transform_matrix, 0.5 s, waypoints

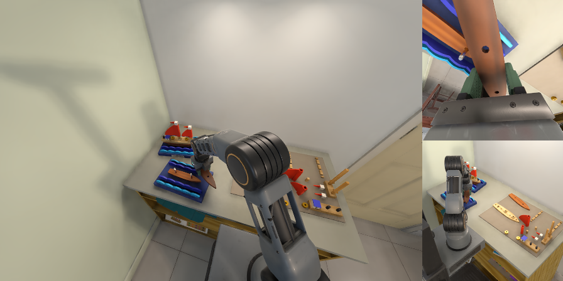R 396 341 929, 0 0 -100, 75 -66 0, 46. Base. Camera 18 189 1555, 67 19 -71, 27 -96 0
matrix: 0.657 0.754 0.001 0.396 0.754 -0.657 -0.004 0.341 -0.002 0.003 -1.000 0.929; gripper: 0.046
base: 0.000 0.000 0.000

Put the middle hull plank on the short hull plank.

matrix: 0.116 0.993 -0.003 0.377 0.993 -0.116 0.004 0.443 0.003 -0.003 -1.000 0.936; gripper: 0.036
